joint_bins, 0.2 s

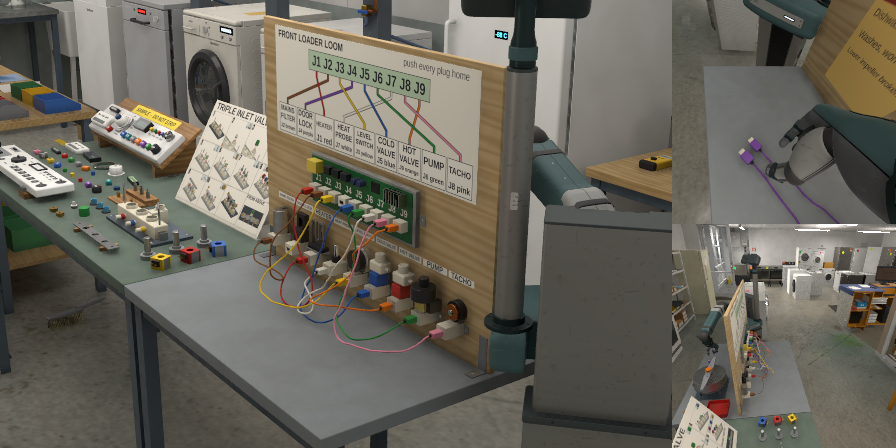R joints -34 61 53 95 -140, 542 283 112, 24 -31 -92, -97 -3 -24, 18, tips 15 23 124, 15 69 125, 6 43 75. Torso joints 668. Base. Camera -1808 81 995, 92 22 -33, 23 -97 -1

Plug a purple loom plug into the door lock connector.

127 129 127 128 128 47 128 128 128 128 128 128 128 128 128 128 128 128 128
